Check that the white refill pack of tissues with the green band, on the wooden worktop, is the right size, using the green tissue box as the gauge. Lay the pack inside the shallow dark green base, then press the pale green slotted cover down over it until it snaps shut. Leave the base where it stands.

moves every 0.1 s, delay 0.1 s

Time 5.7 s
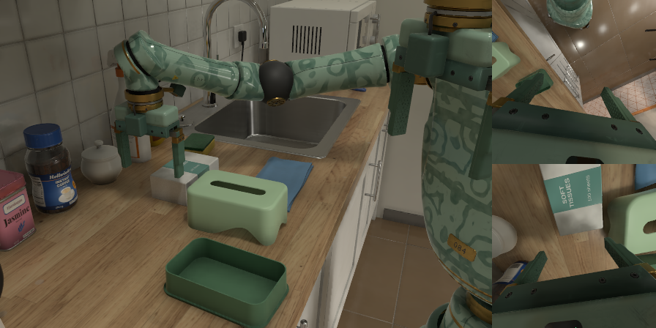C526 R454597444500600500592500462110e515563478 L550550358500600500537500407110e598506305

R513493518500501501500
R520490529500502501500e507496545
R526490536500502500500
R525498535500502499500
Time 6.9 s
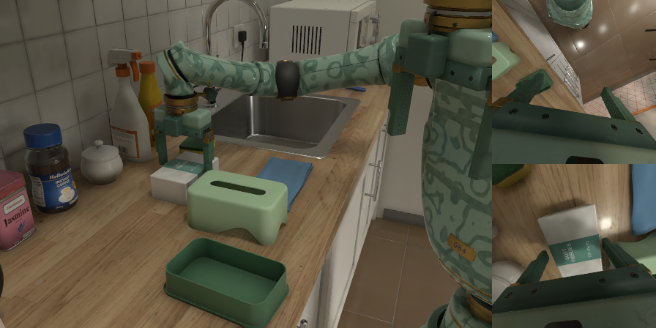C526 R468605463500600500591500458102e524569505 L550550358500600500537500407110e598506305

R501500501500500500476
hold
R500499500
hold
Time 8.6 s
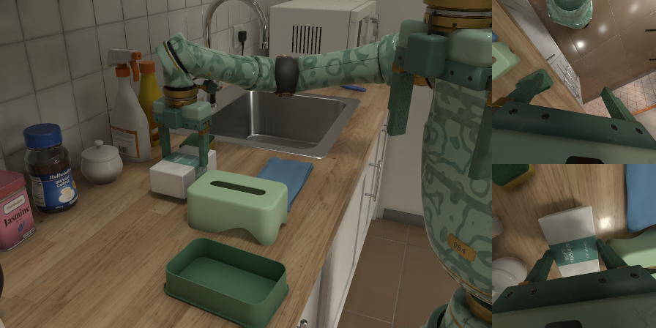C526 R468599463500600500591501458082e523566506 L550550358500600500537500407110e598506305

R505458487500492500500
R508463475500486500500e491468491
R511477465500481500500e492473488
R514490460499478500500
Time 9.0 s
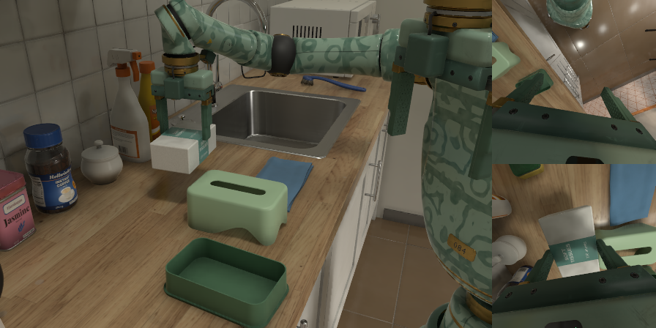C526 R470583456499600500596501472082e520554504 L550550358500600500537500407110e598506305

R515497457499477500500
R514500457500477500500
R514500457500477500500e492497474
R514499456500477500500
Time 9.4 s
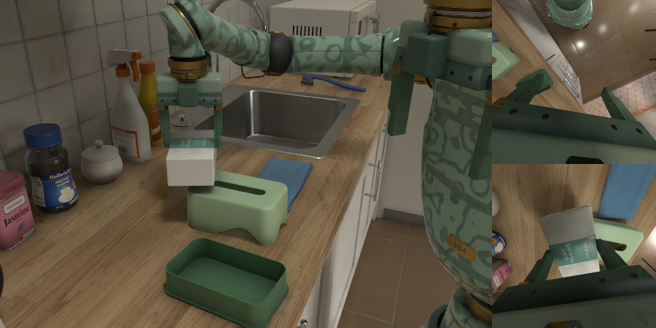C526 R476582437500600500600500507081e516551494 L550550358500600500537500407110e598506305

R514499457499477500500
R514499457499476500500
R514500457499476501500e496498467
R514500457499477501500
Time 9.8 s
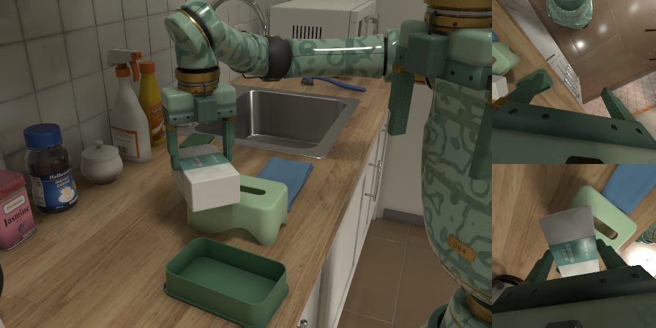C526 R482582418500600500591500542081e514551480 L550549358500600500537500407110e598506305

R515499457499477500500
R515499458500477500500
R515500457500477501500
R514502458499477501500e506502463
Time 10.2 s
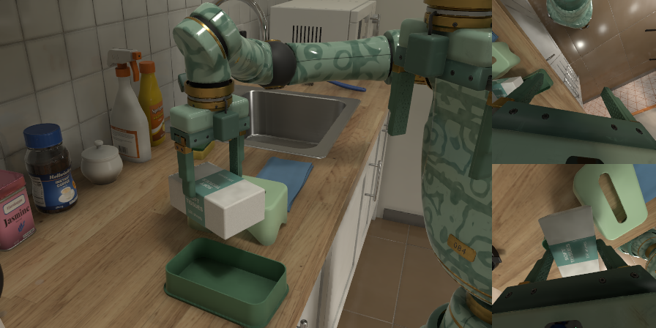C526 R488582399500600500570500571081e513550465 L550550358500600500537500407110e598506305

R512508464499480501500
R510514472499485500500
R506516483499491500500
R502514493
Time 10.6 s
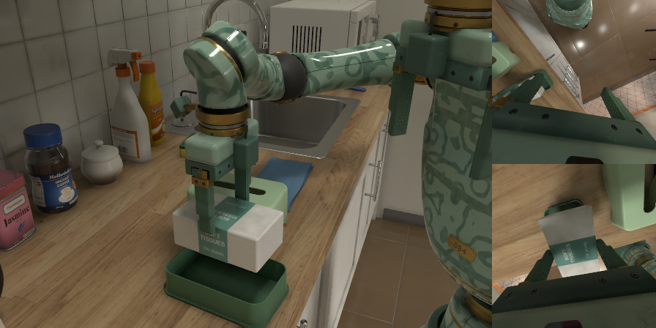C526 R493587384500600500548500588082e517553450 L550550358500600500537500407110e598506305

R500508500
R500502501
hold
hold
R498507499
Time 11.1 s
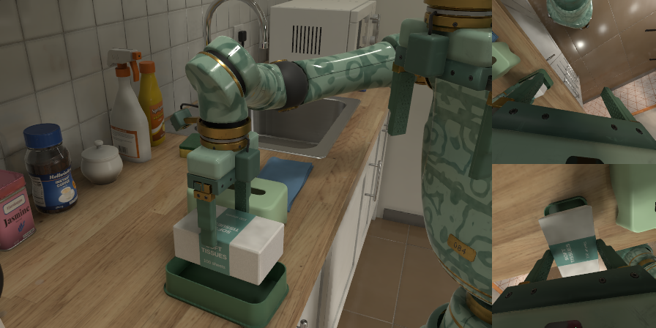C526 R493590383500600499547501588081e517556449 L550550358499600500537500407110e598506305

R496513498
R497515498500501500500
R499515500
R500517501
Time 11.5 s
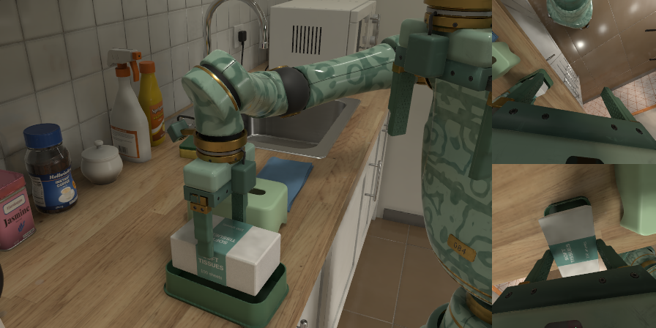C526 R492595383500600499547501588081e518559447 L550550358500600500537500407110e598506305

R500519501
R501518500
R501513500
R500506500
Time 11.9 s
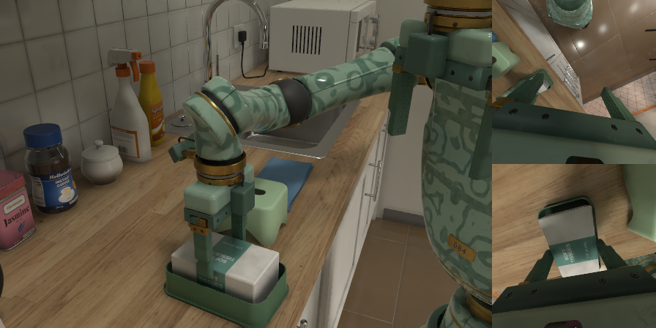C526 R492603383500600499548501588081e519565448 L550550358500600500537500407110e598506305

hold
hold
hold
R501501500500500501529
hold
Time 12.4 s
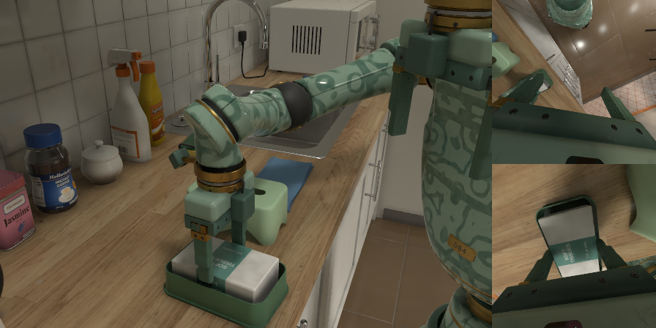C526 R492604383500600500548500588081e520566448 L550550358499600500537500407110e598506305

R500500500500500500500
R500499501
hold
hold
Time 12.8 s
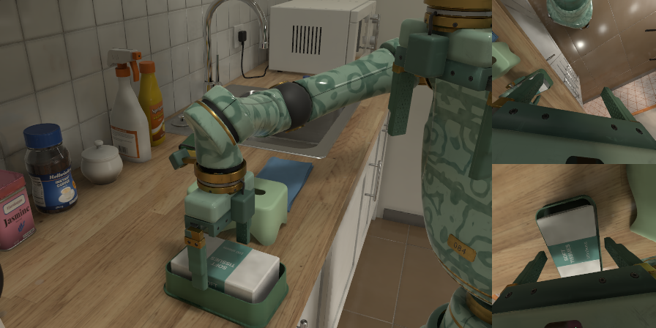C526 R492605383500600500548500588110e520566448 L550550358500600500537500407110e598506305

hold
R500491500
R501482502
R502474510500499500500
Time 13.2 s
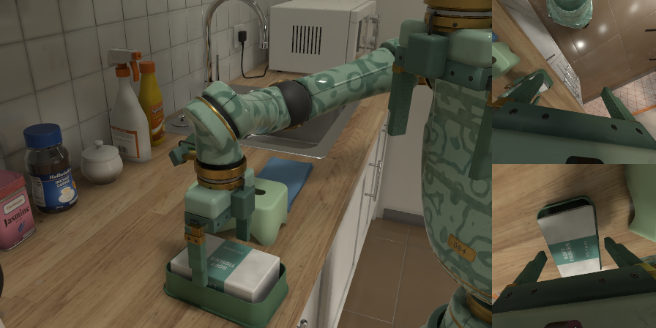C526 R492602383500600500548500588110e519565448 L550550358500600500537500407110e598506305

R502472520
R502479533500498500500
R503489543
R503495549500498499500
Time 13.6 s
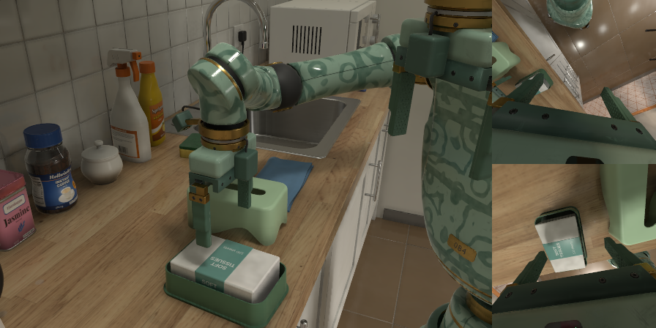C526 R492593393499600499546501589110e516559457 L550550358499600500537500407110e598506305

R503498550500497499500e498504548
R504500549501497499500e502506546
R504500547501497499500
R503500541
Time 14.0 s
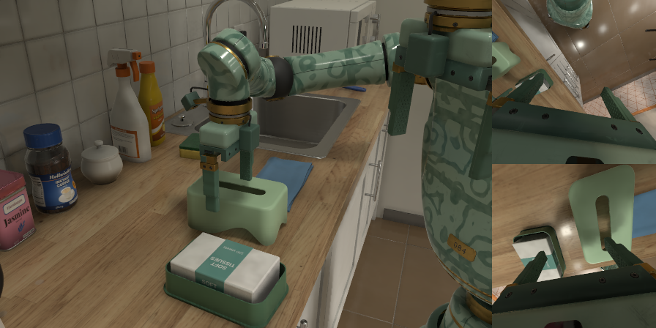C526 R494592415499600499542501591110e514560478 L550550358499600500537500407110e598506305

R503499535501498500500
R503499526
R502500516
R501500508
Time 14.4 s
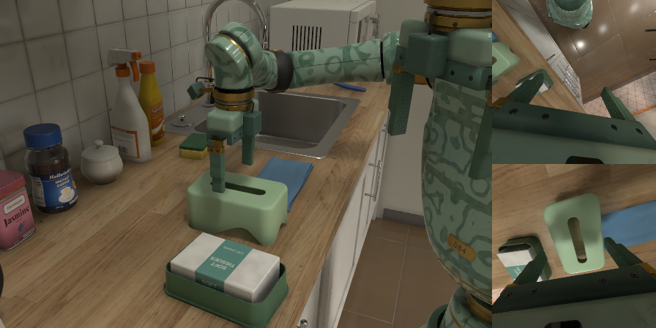C526 R495592428499600500540501592110e517560492 L550549358500600500537500407110e598506305

hold
hold
hold
R501507501500499499500
R502514502
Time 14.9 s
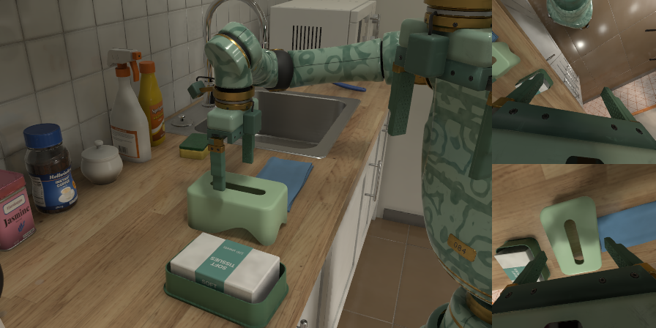C526 R495592429499600500540500592110e517560494 L550550358500600500537500407110e598506305

R501514501
R501511501
R501511500
R501512500
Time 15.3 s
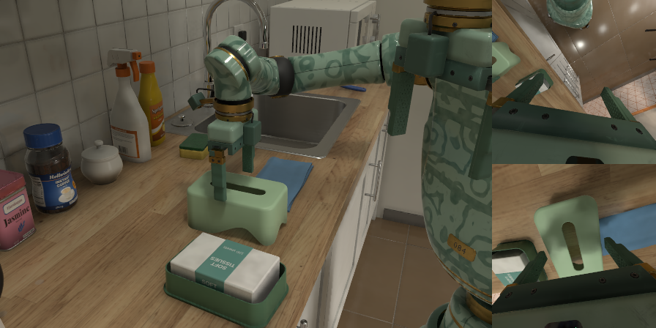C526 R495598430501600500539500592110e518564495 L550550358500600500537500407110e598506305

R501512500
R500511500
R500507500
hold
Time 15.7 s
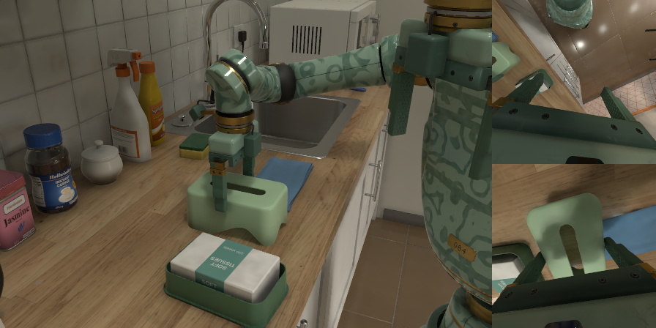C526 R495603430500600500539500592110e519568495 L550550358500600500537500407110e598506305

hold
R501499500500500500482
hold
hold
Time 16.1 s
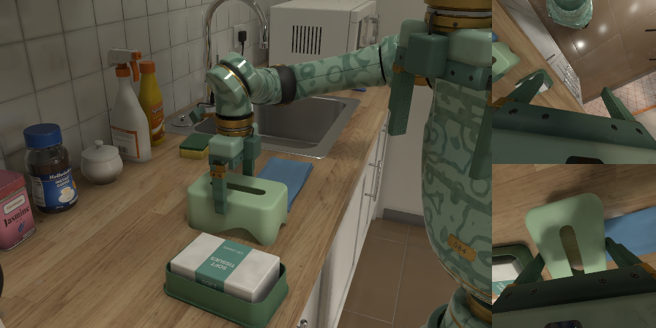C526 R495604430500600500539500592107e520569495 L550550358499600500537500407110e598506305

hold
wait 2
R500490500
R500479499
R501468494
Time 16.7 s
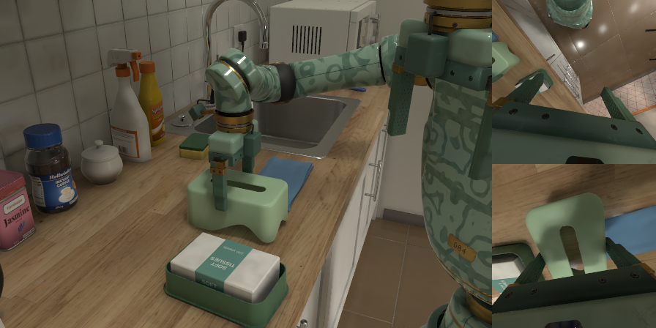C526 R495601429500600500539500592107e519567495 L550550358500600500537500407110e598506305

R502463486500501500500
R503470470500502500500
R504482457500502500500
R505490451500502500500
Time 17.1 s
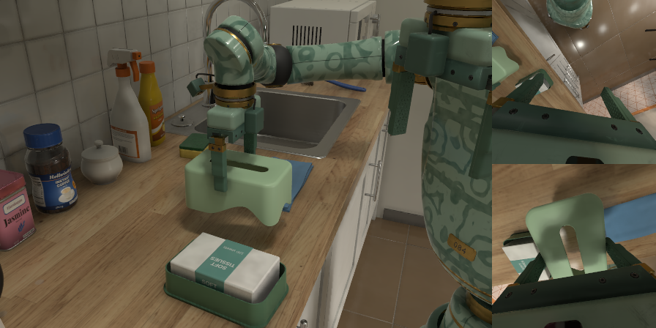C526 R496588420501600500541499591107e515556488 L550549359499600500537500407110e598506305

R505495449499503500500e496496453
R505497449499503500500e500499451
R505497450499502501500e503498452
R505497455499502501500e506497457
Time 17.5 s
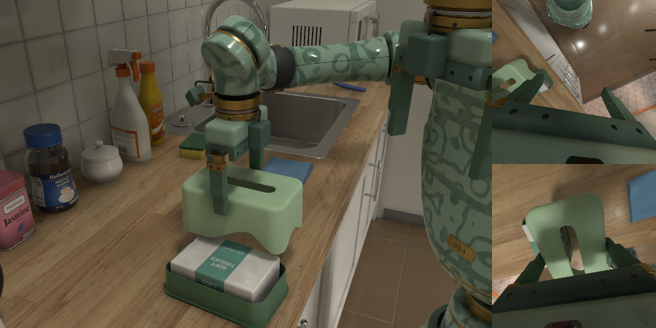C526 R498586398501600501545499589107e513553467 L550549358500600500537500407110e598506305

R504498462499502501500e507498463
R503498472499502501500
R502500483
R501500492
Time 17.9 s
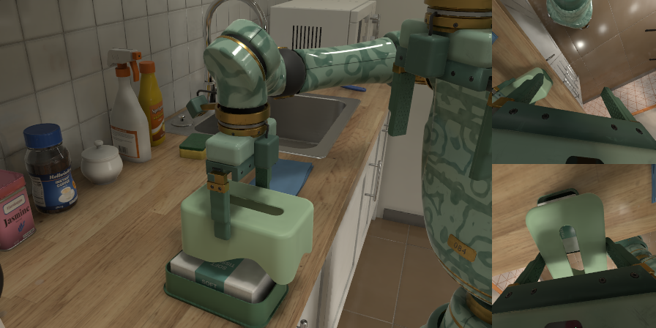C526 R499585383500600500547500588107e516551451 L550550358500600500537500407110e598506305

hold
hold
hold
R493500502499500502500
R486502505497500504500
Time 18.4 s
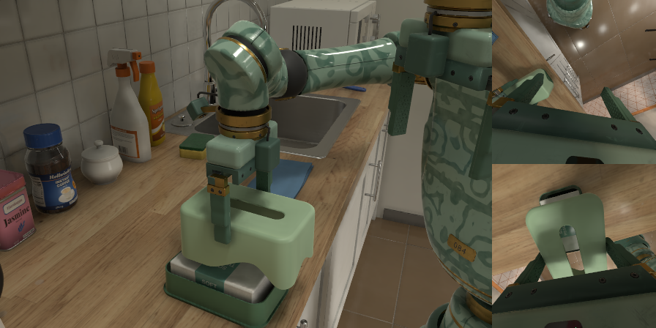C526 R499585382500600500547500588107e517551449 L550550358500600500537500407110e598506305

R485506505497501505500
R488510504498501504500
R494510502498500502500
R499510501499500501500
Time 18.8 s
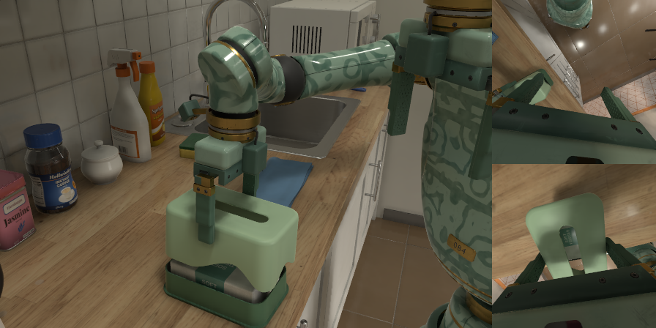C526 R493588383494600496548506588107e516555451 L550550358500600500537500407110e598506305

R500509501
R500507501
R499503501
R497501502
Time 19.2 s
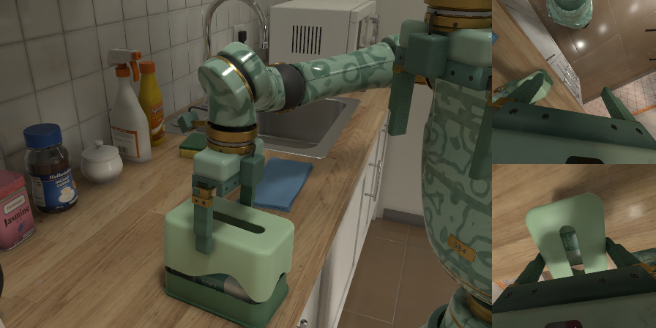C526 R493592384493600495548507588107e517558452 L550550358500600500537500407110e598506305

R496502503499500498500
R497502502498500496500
R497501499
R498500496
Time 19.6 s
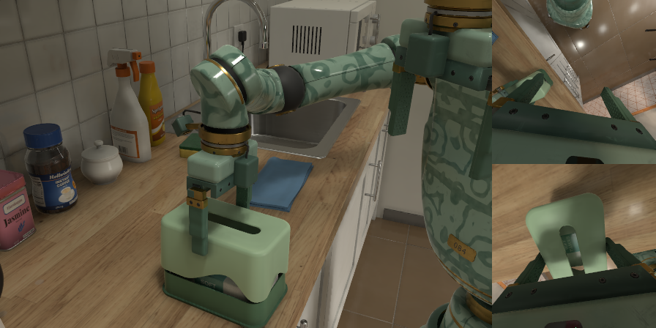C526 R491593385497600494548507588107e517559453 L550550358499600500537500407110e598506305

R499500496502500499500
R500501497503500498500
R500502498504500498500
R500504499504500498500
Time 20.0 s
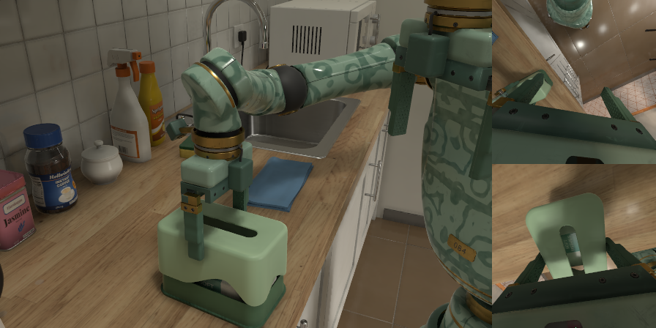C526 R490594383499600496548504588107e517558449 L550550358499600500537500407110e598506305

R500508499
R501510500
R501507500
hold
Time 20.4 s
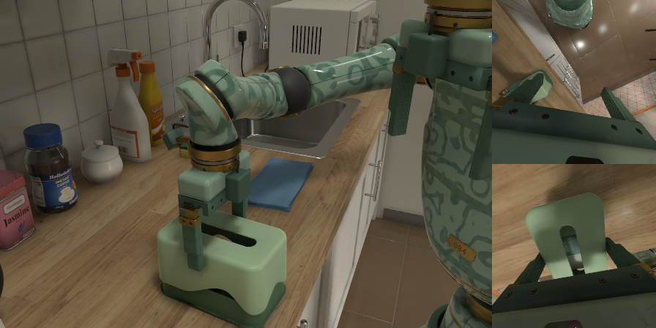C526 R490597383501600500548500588107e518559447 L550550358500600500537500407110e598506305

hold
hold
hold
R501505501
R501510501
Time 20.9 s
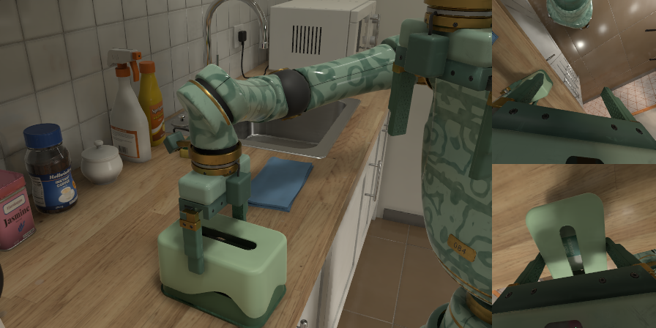C526 R490598382501600500548500588107e519560447 L550550358500600500537500407110e598506305

R500511500
R500510500
R501508500
R501510500
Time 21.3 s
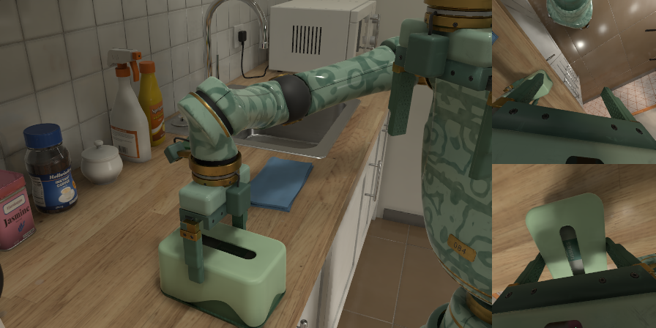C526 R490602383500600500548500588107e519562447 L550549358499600500537500407110e598506305

R501511500
R501512500
hold
hold
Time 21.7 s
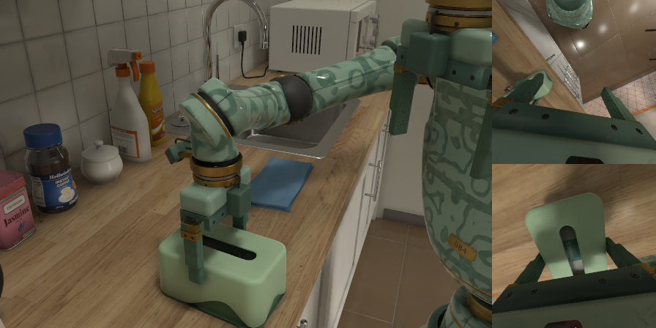C526 R490602382500600499548501588108e519563447 L550549359499600500537500407110e598506305

hold
R501506501
R501502501
R501498500
R501494500
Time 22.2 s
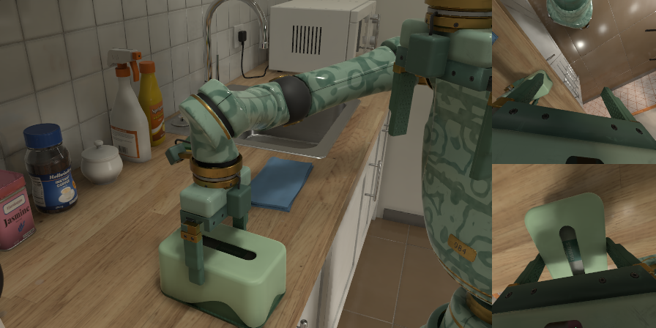C526 R490603382500600499548500588107e519563447 L550550358500600500537500407110e598506305

hold
R500496501
R500498501
hold
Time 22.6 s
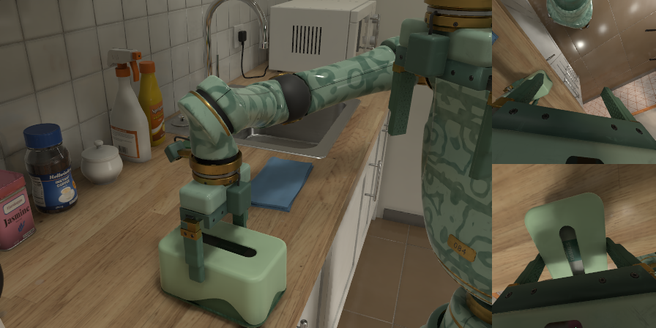C526 R490601383501600500548500588107e519562447 L550549358499600500537500407110e598506305

hold
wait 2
R501498500
hold
hold
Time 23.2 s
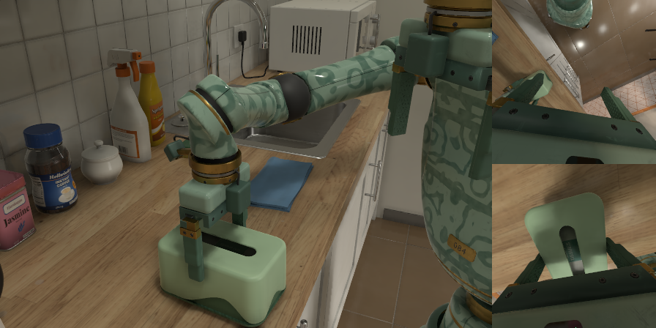C526 R490601383501600500548500588107e519562447 L550550358500600500537500407110e598506305

hold
R501502500
R501505500500500500510
R501504500
R500499500
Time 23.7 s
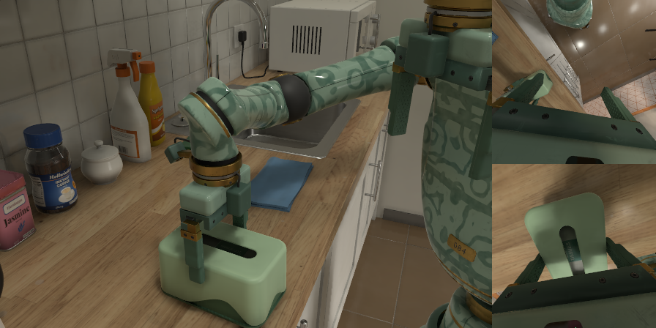C526 R490602382501600500548500588109e519562447 L550550358500600500537500407110e598506305

R500492501
R501485501
R501479500
R501474501
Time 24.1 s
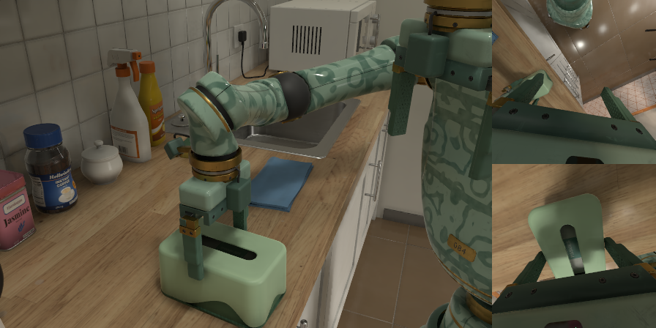C526 R490599383501600500548500588110e519560447 L550550358500600500537500407110e598506305

R508471507
R515472514
R520476519e492486522
R522481520e494490524
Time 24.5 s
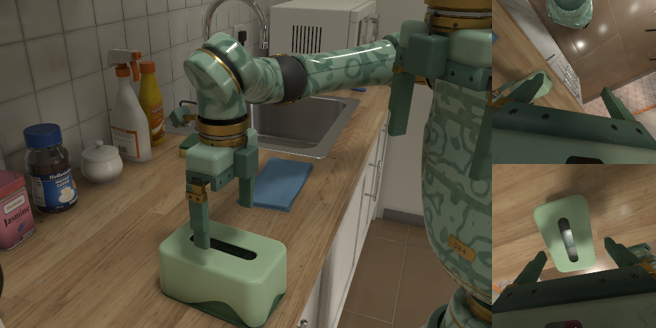C526 R494587385500600499548500588110e516553451 L550550358500600500537500407110e598506305

R518487516501499499500
R512492511
R507496506
hold
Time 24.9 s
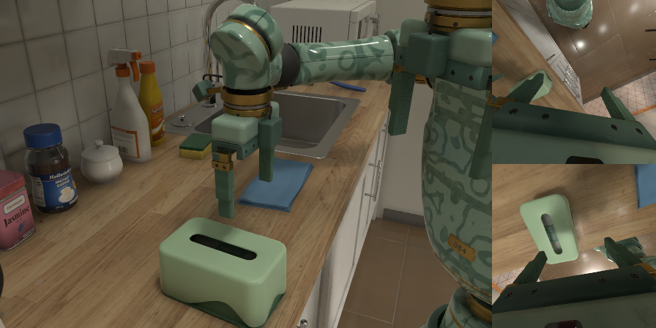C526 R501581392500600500547500588110e514549459 L550549358499600500537500407110e598506305

hold
hold
hold
hold
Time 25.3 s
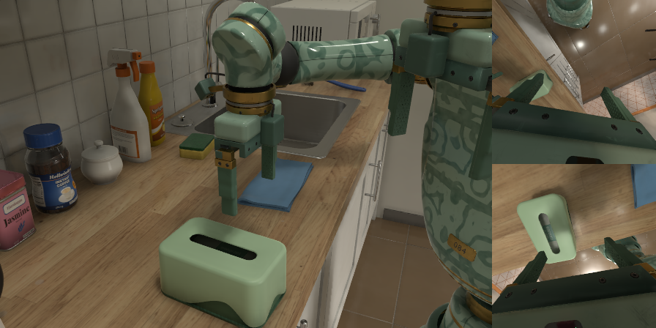C526 R502581393501600500547499588110e514548460 L550550358500600500537500407110e598506305

hold
hold
hold
hold
